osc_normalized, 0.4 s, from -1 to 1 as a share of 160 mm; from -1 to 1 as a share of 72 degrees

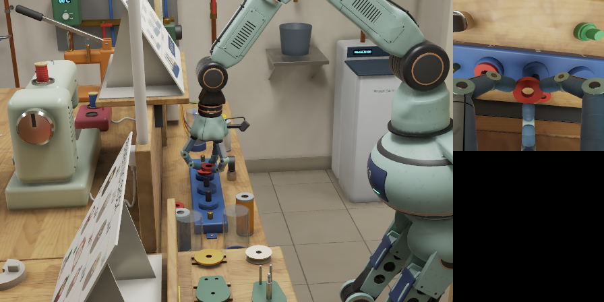R 513 10 56, 6 -1 -100, 42 91 1, 34, tips 0 -27 132, 21 12 132, -21 12 132. Base. Camera 603 1614 747, -8 -92 -37, -100 9 -2

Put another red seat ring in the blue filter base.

[0.029, 0.071, -0.034, -0.002, -0.002, -0.012, 0.73, 0.000, 0.000, 0.000, 0.000, 0.000, 0.000, 0.000, 0.000, 0.000, 0.000, 0.000, 0.000]
